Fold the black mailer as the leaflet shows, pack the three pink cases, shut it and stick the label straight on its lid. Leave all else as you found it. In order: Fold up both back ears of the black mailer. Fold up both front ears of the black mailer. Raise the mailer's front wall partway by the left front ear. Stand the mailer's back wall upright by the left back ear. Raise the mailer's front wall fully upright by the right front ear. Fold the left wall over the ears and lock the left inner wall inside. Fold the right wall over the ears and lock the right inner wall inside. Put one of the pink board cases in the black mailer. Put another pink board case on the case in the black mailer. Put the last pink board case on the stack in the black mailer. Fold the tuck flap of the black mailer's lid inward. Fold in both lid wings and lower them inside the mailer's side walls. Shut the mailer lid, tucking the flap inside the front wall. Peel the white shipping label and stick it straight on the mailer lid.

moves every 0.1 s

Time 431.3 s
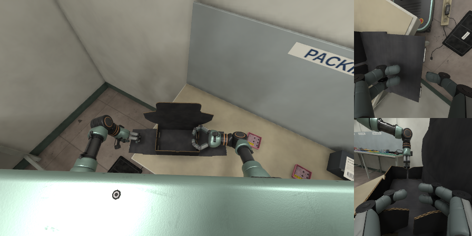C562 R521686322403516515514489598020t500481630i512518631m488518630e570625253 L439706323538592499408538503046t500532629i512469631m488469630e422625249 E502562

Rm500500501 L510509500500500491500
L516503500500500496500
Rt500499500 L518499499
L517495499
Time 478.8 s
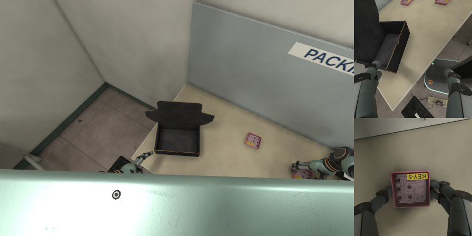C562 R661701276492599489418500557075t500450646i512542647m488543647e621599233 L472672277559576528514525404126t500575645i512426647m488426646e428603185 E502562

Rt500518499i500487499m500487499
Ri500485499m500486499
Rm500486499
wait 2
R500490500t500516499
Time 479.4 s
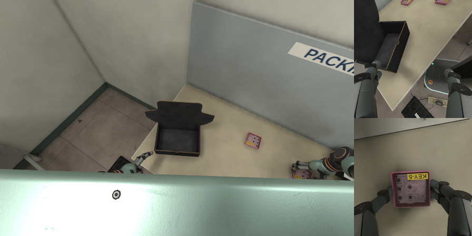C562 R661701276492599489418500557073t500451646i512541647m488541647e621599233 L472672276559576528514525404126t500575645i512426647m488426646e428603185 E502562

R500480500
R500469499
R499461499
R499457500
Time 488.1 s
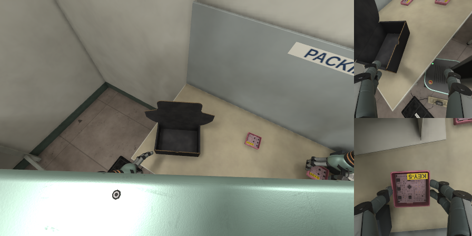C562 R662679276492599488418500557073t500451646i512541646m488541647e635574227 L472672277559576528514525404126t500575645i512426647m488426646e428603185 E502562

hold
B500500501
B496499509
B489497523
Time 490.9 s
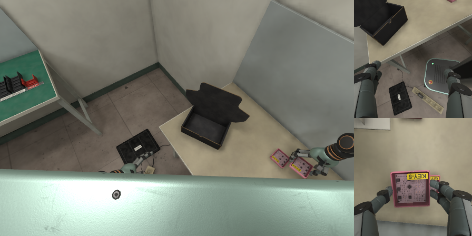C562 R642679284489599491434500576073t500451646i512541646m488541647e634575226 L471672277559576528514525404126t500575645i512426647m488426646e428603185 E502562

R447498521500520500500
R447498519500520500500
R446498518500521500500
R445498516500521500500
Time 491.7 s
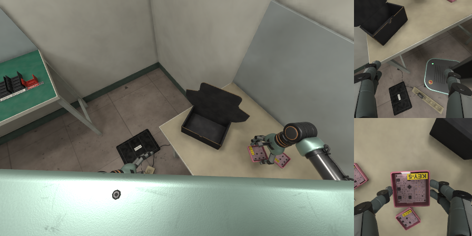C562 R596678300486599498490500600073t500451646i512541646m488541647e615604223 L472672277559576528514525404126t500575645i512426647m488426646e428603185 E502562

R446498518500520500500
R447498521500520500500
R450499524500519500500
R451499530500518500500
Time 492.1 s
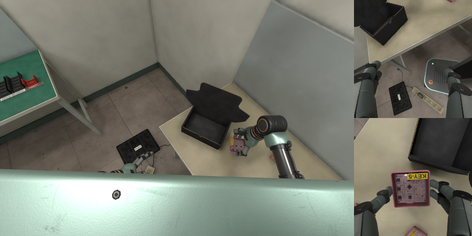C562 R574677310486599503520500598073t500451646i512541646m488541647e589622228 L472672277559576528514525404126t500575645i512426647m488426646e428603185 E502562

R455499534500516499500
R458498537500515499500
R462498538500515500500
R468499535501513500500
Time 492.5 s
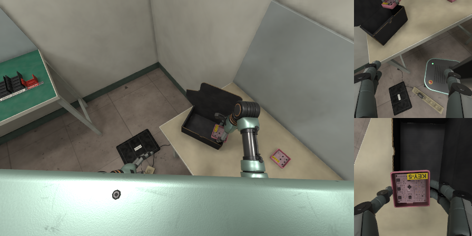C562 R556677326487599505542501591073t500451646i512541646m488541647e563627242 L472672276559576528514525404126t500575645i512426647m488426646e429603185 E502562

R477502529501509500500
R488513519
R499527509
R503533503
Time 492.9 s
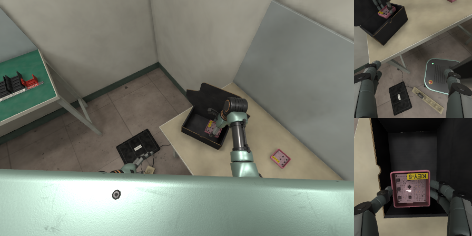C562 R552685334488599506547500588073t500451646i512541646m488541647e557626250 L472672276559576528514525404126t500575645i512426647m488426646e429603185 E502562

R503534500
R502529500501501500500
R501523500
R500518499500500500500
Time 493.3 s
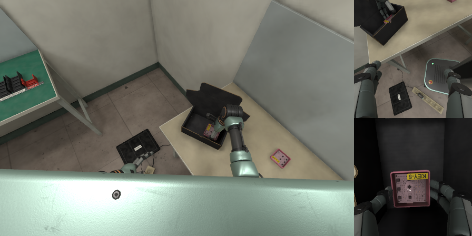C562 R552698334488599507548500588073t500451646i512541646m488541647e558626252 L472672276559576528514525404126t500575645i512426647m488426646e428603185 E502562

R500514499
R500507499
hold
hold
R500499499
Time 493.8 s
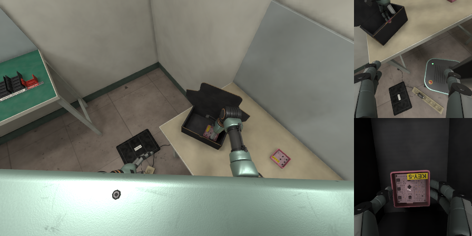C562 R552700334488599506548500588073t500451646i512541646m488541647e558626253 L472672276559576528514525404126t500575645i512426647m488426646e428603185 E502562

hold
R501499499
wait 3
Rt500508500i500493500m500493500
Rt500501500i500499500m500499500
Rt500499500i500501500m500501500
Rt500497500i500503500m500503500
Rt500497500i500504500m500504500
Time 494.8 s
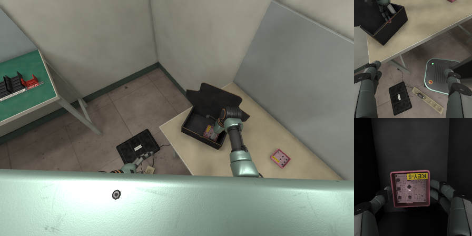C562 R553700334488599506548500588077t500448646i512542646m488542647e558626252 L472672276559576528514525404126t500575645i512426647m488426646e428603185 E502562

Rt500493500i500511500m500511500
Ri500512500m500512500
Rt500498500i500509500m500509500
hold
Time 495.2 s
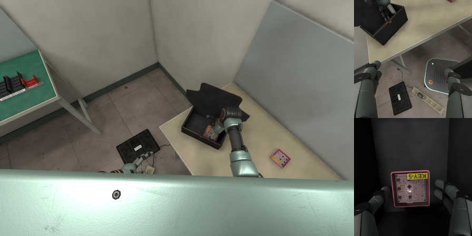C562 R553700334488599506548500588094t500443646i512554647m488554647e558626252 L472672276559576528514525404126t500575645i512426647m488426646e428603185 E502562

Ri500501500
hold
hold
R500496499
R500488499
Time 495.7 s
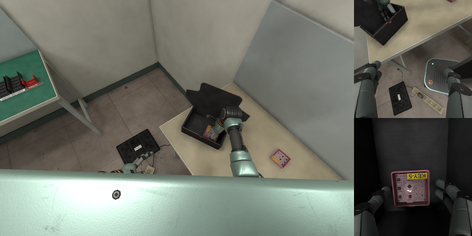C562 R553699334488599506548500588094t500444646i512555647m488555647e558626252 L472672276559576528514525404126t500575645i512426647m488426646e428603185 E502562

R500479499
R500470500
R499464498
R498463495
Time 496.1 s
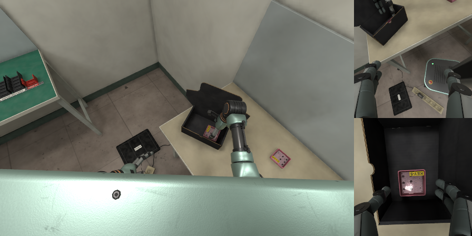C562 R552686333487599507548500588094t500444646i512555647m488555647e557626250 L472672276559576528514525404126t500575645i512426647m488426646e428603185 E502562

R495465490
R491469482
R491477482
R496490490
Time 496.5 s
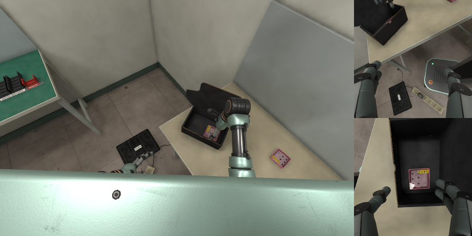C562 R549674327488599507548500588094t500444646i512555647m488555647e553627245 L472672277559576528514525404126t500575645i512426647m488426646e429603185 E502562

hold
hold
hold
hold
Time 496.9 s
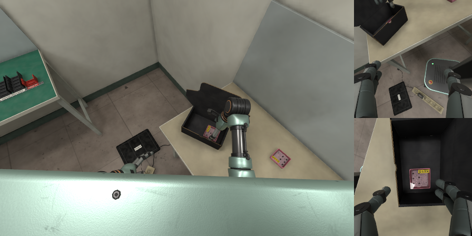C562 R549674327488599506548500588094t500444646i512555647m488555647e553627245 L472672276559576528514525404126t500575645i512426647m488426646e428603185 E502562

R505497492500493500500t500499500i500502500m500502500
R510495483499485501500
R515495476498479501500t500499500
R518494472498475502500
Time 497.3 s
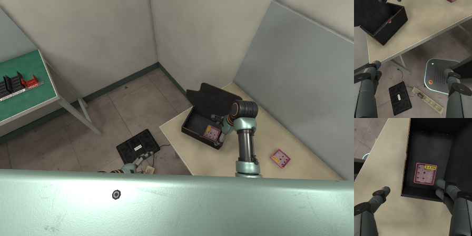C562 R554673319486599502525502597096t500443646i512556647m488556647e558627241 L472672276559576528514525404126t500575645i512426647m488426646e429603185 E502562

R519495471498473502500
R518495471498473502500
R518496472498474502500
R518496471498473502500
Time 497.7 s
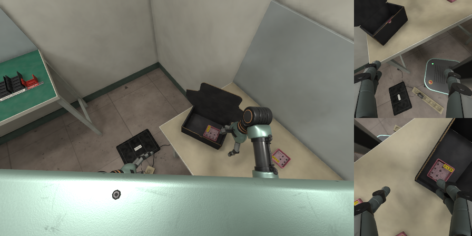C562 R562671307484598493485505599096t500443646i512556647m488557647e570627234 L472672277559576528514525404126t500575645i512426647m488426646e428603185 E502562

R518497471498473501500
R518498471498473501500
R517499471497473502500
R517499472497474502500
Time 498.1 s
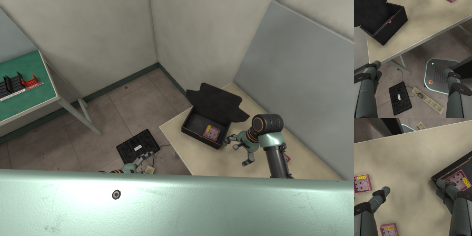C562 R569670294486598483446507584096t500443646i512556647m488557647e582624226 L472672277559576528514525404126t500575645i512426647m488426646e428603185 E502562

R518500472498474501500
R518501471498473501500
R517502471498474502500
R517502471498473502500
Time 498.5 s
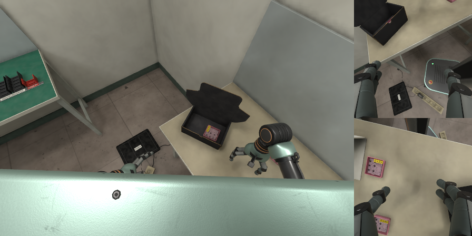C562 R577671281492597476417507556096t500443646i512556647m488557647e592618218 L472672277559576528514525404126t500575645i512426647m488426646e428603185 E502562

R517503472498474501500
R517504472498474501500
R517505471498473502500
R516506472498474502500
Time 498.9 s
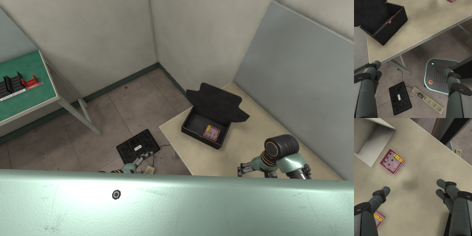C562 R585673269500596472402506518096t500443646i512556647m488557647e601610209 L472672277559576528514525404126t500575645i512426647m488426646e428603185 E502562

R517507471498474501500
R517507472498474501500
R516508472498473502500
R517509471498473502500
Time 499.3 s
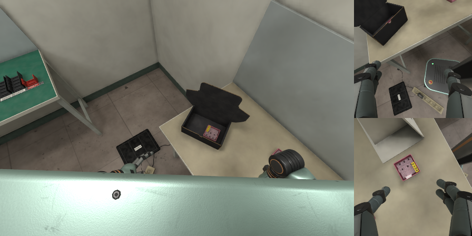C562 R593677256509595472402503478096t500443646i512556647m488557647e608600201 L472672277559576528514525404126t500575645i512426647m488426646e428603186 E502562

R517509471498474501500
R517509471498474501500
R514508475498477501500
R511506481499482501500
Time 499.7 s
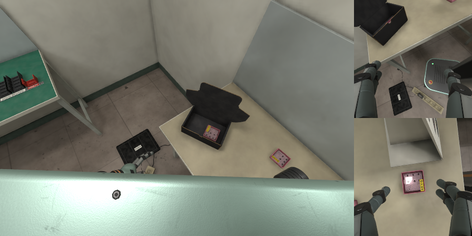C562 R600681245518595474417500445096t500443646i512556647m488557647e614589195 L472672277559576528514525404126t500575645i512426647m488426646e428603186 E502562

R506503490499491501500
R502501497499497500500
hold
hold
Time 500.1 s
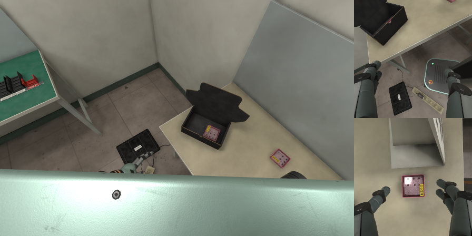C562 R601681243519595474420500440096t500443646i512556647m488557647e615587194 L472672277559576528514525404126t500575645i512426647m488426646e428603186 E502562

hold
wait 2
R499500501
hold
hold
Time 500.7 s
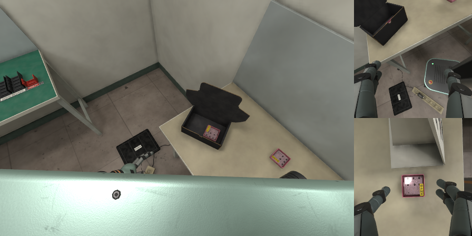C562 R601682243519595474420500440096t500443646i512556647m488557647e614587194 L472672277559576528514525404126t500575645i512426647m488426646e428603186 E502562

hold
R498516501
R497533502501501500500
R497534502
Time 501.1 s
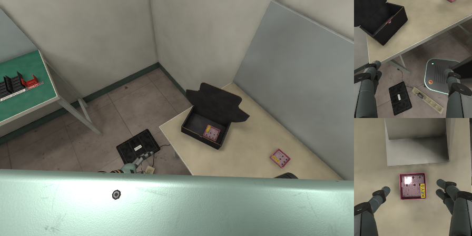C562 R600691243518595475419500441096t500443646i512556647m488557647e605595191 L472672277559576528514525404126t500575645i512426647m488426646e428603186 E502562

R498528501
R499524501
R499522501
R499513500
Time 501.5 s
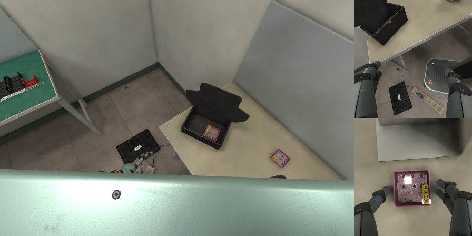C562 R600701244519595475419500441097t500443646i512556647m488557647e595603191 L472672277559576528514525404126t500575645i512426647m488426646e428603186 E502562

hold
R500501500
R500501500500500499500
hold
hold
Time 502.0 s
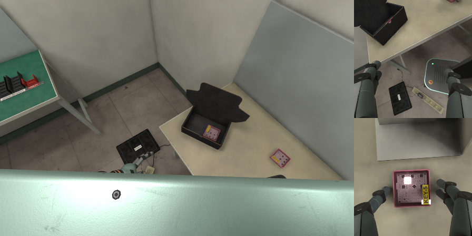C562 R600701244518595474420499440096t500443646i512556647m488556647e595604192 L472672277559576528514525404126t500575645i512426647m488426646e428603186 E502562

Rt500505500i500496500m500496500
Rt500513500i500488500m500488500
hold
R501500500i500488500m500487501
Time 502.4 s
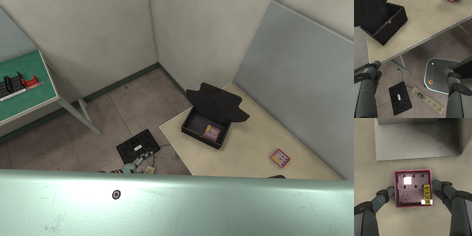C562 R600701244518595474420499441079t500454646i512547647m488552646e595604192 L472672277559576528514525404126t500575645i512426647m488426646e428603186 E502562

Rt500491500i500489500m500486501
Ri500501500m500487501
Rm500487501
Rt500503500i500499500m500499500
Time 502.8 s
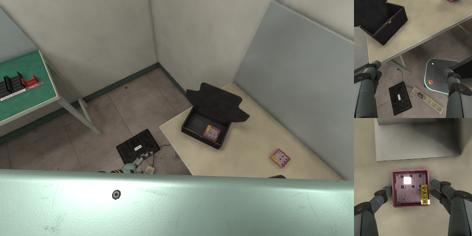C562 R600701243518595474420499441084t500445646i512545647m488546647e595604192 L472672277559576528514525404126t500575645i512426647m488426646e429603186 E502562

Rt500510500i500492499m500496500
Rt500516500i500487499m500492500
Rt500517499i500487499m500487500
Ri500487499m500486500
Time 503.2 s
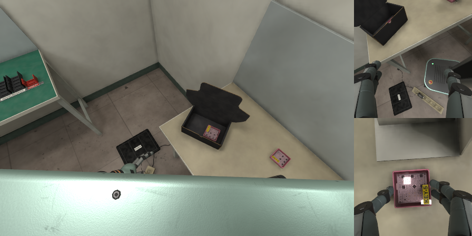C562 R600701243518595474420499441073t500453646i512542647m488544646e595604192 L472672277559576528514525404126t500575645i512426647m488426646e428603186 E502562

Ri500484498
Rt500515499i500483498
R501501501
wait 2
R501492501
R501481501
R501470500
